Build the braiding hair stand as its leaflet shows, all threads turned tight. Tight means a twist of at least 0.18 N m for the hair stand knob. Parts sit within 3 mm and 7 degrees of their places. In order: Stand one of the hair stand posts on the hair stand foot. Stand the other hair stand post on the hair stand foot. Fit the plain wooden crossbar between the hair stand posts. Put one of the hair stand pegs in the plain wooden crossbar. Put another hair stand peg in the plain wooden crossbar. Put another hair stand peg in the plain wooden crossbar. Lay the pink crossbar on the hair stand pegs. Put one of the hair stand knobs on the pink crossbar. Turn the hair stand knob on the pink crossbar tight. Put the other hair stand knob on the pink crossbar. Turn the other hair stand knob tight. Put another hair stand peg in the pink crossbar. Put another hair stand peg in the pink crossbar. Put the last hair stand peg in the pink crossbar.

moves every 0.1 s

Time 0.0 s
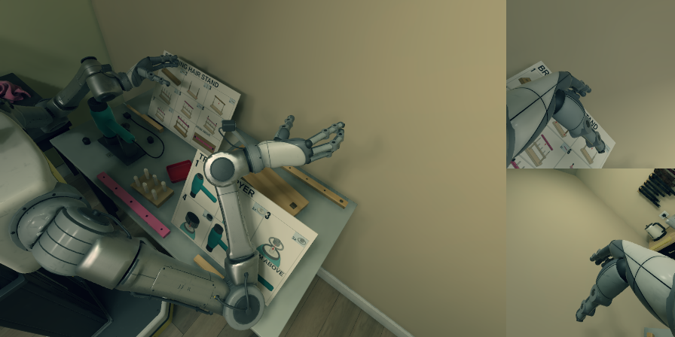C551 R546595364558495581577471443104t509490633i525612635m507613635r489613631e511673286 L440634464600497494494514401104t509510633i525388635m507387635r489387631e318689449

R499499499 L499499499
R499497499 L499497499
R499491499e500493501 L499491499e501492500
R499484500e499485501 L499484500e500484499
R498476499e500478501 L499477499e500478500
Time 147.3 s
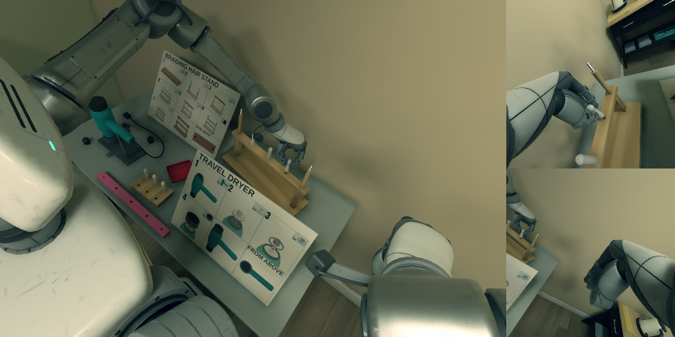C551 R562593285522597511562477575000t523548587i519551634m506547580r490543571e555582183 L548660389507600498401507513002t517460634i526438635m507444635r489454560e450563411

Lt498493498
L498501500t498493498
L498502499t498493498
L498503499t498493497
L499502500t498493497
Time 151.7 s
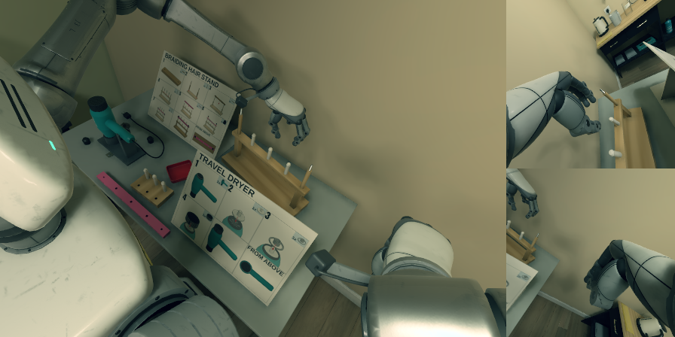C551 R562593285522597511562477575000t523548587i519551634m506547580r490543571e555582183 L538629388518598505409514538039t514477634i526422636m507422636r489457571e432552414

L455465495508516493500
L449477494508517495500
L445487493508518497500
L444497493508518499500
L445503494508518501500
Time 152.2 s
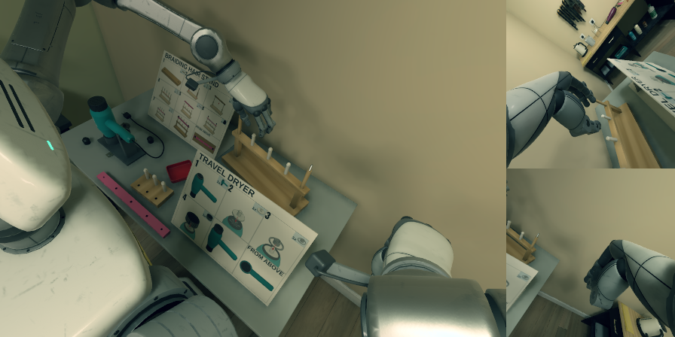C551 R562593285522597511562477575000t523548587i519551634m506547580r490543571e555582183 L513620384528595513426512566039t514477634i526422636m507422636r489457571e404552418

L446509493506518503500
L447513493505519505500
L449517494505519506500
L451519494505519506500
L452521494505519506500
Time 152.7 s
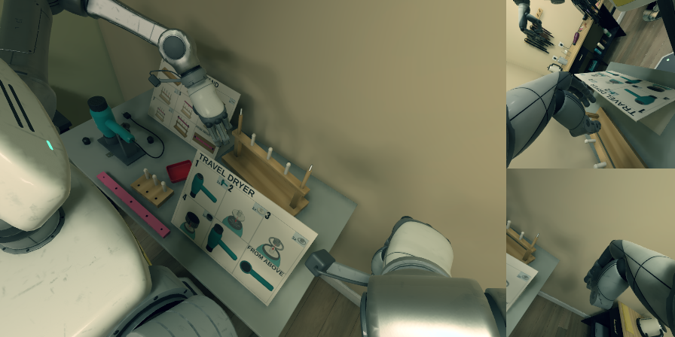C551 R562593285522597511562477575000t523548587i519551634m506547580r490543571e555582183 L487628380526596515451500587039t514477634i526422636m507422636r489457571e386559419

L453522494505519506500
L453524494505519507500
L454526494504518507500
L456527494505518506500
L456529494505519506500
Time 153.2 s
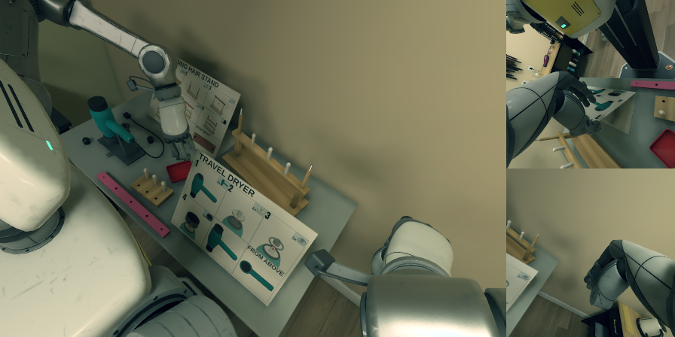C551 R562593285522597511562477575000t523548587i519551634m506547580r490543571e555582183 L464641377522596516482488598039t514477634i526422636m507422636r489457571e375565418

L456530494505519506500
L457531494504518507500
L458533494503518508500
L458534494502518509500
L459536495500518509500
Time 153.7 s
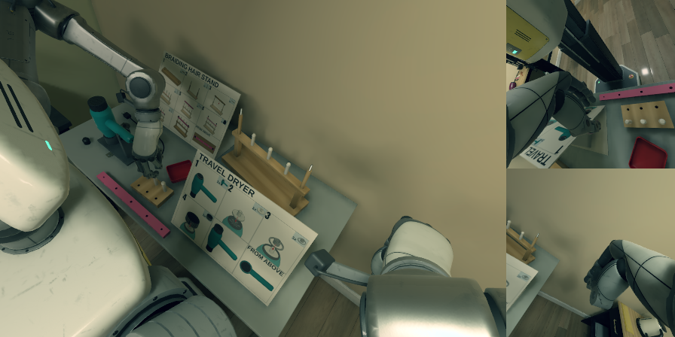C551 R562593285522597511562477575000t523548587i519551634m506547580r490543571e555582183 L442658374515598515516483597039t514477634i526422636m507422636r489457571e370570418

L460537495498518510500
L461539495496517510500e512518507
L462542496495517509500
L463545496495517508500
L465546496495516507500
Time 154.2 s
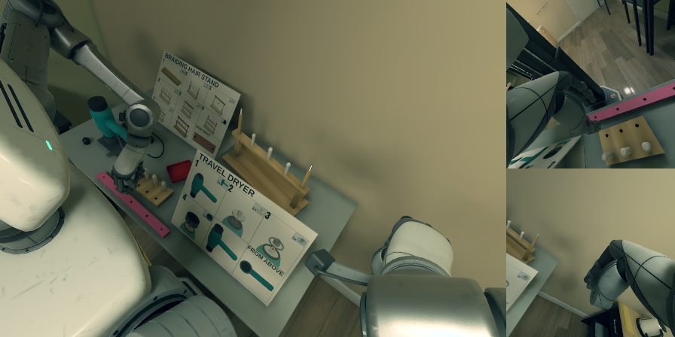C551 R562593285522597511562477575000t523548587i519551634m506547580r489543571e555582183 L423680371504600504547495588039t514477634i526422636m507422636r489457571e374580421

L471546496496514505500
L478543497497511503500
L487534498498508501500e516521505
L494523499499505500500e514515503
L498512499500503500500
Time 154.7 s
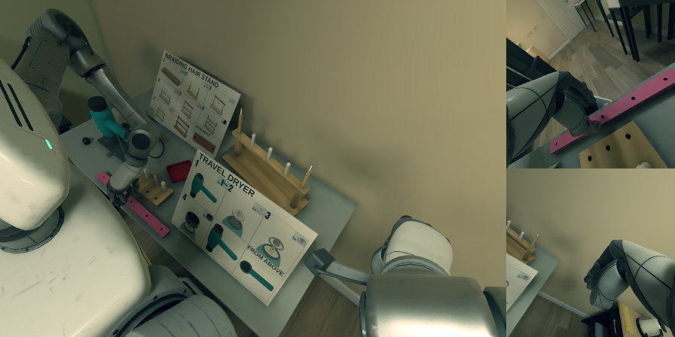C551 R562593286522597511562477575000t523548587i519551634m506547580r490543571e555582183 L415698370501600499560501580039t514477634i526422636m507422636r489457571e380593424

L498504499
hold
hold
hold
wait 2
L500500499
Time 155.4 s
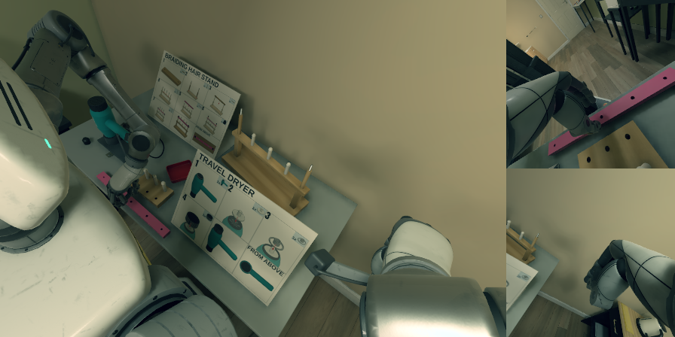C551 R562593286522597511562477575000t523548587i519551634m506547580r490543571e555582183 L415698370500600499561500579039t514477634i526422636m507422636r489457571e381594424

hold
hold
hold
L499509500501500500500
L499518501
L499520501
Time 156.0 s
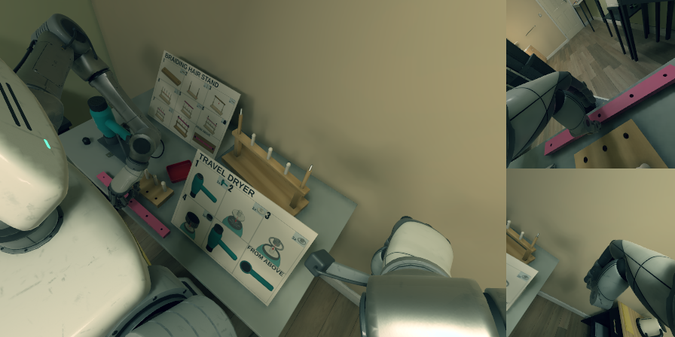C551 R562593285522597511562477575000t523548587i519551634m506547580r490543571e555582183 L415702370500600500561500579039t514477634i526422636m507422636r489457571e383597425

L500517500
L500515499
L499513499
L499508500
hold
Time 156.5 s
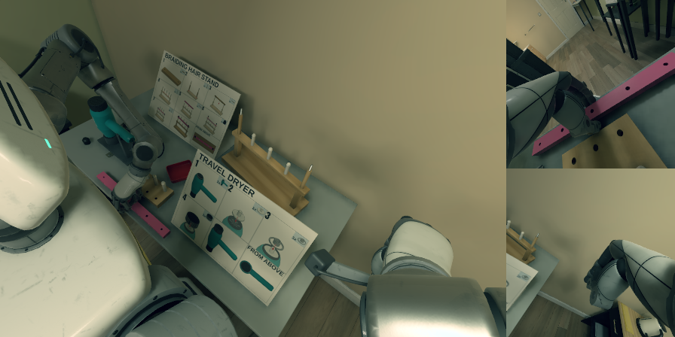C551 R562593285522597511562477575000t523548587i519551634m506547580r490543571e555582183 L415709370500600500561500579039t514477634i526422636m507422635r489457571e385602425

Lt500499500
hold
Lt500497500i500502500m500502500
Lt501494500i500505500m500505500
Li500506500
Lt501494500i500506500m500505500
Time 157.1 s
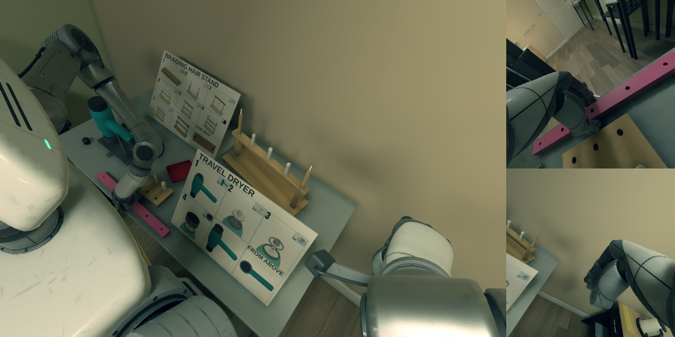C551 R562593285522597511562477575000t523548587i519551634m506547580r490543571e555582183 L415709370500600500561500579033t514475635i526425636m507426635r489457571e385602425

Lt501494500i500507500m500505500
Lt501494500i500507500m500505500
Lt501494500i499508500m500500499
Lt500498499i499508499
Lt501489497i499507498m499506498r500500499
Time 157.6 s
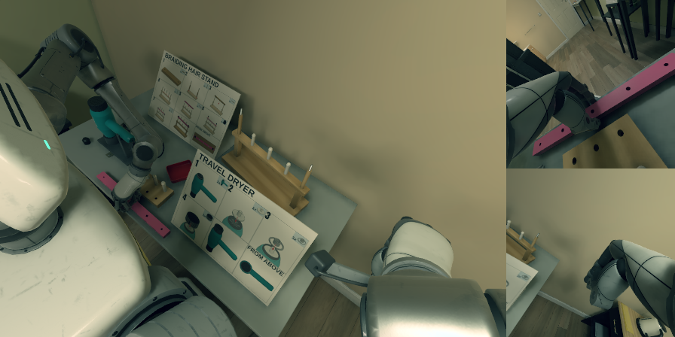C551 R562593285522597511562477575000t523548587i519551634m506547580r490543571e555582183 L415709370500600500561500579028t515473635i526430637m507428635r489457571e385602425

Lt502480494i498511496m499510497r500500497
L500501501t503472491i498514495m499513496
L500493501t503474492r500500497
L500483500t502474492r500500497
L501473500500501499500t502474492r500500497
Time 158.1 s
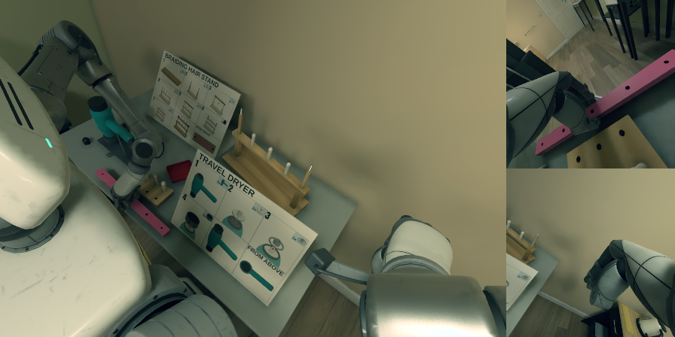C551 R562593286522597511562477575000t523548587i519551634m506547580r490543571e555582183 L415705370500600500561500579024t515471634i526431636m506430635r489457567e384600425

L502467501500502499500t502474492r500500497
L506457504500504497500t502474492r500499497e490468497
L509450505500506496500t502474492r500499497
L511446507500507495500t502474492r500499497
L513445508500508494500t502474492
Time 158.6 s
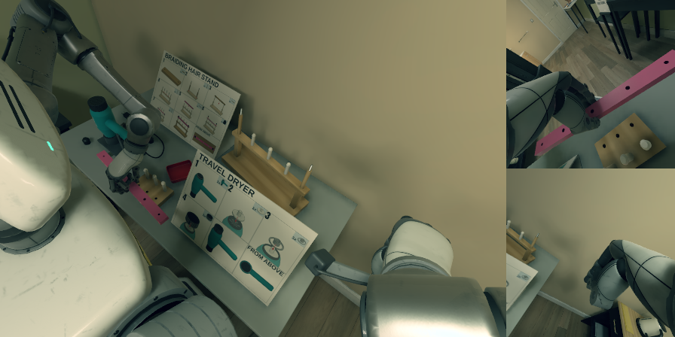C551 R562593286522597511562477575000t523548587i519551634m506547580r490543571e555582183 L420681373508600500568495573024t515471634i526431636m506430635r489456562e377584422

L516445509500510493500t502474492m500512495r500499498
L518446510500512493500t502474492e491470491
L520448511500513492500t502474492r500498499e494472491
L523449512500514491500t502474492e494475492
L525451513500515491500t502474492e498478493
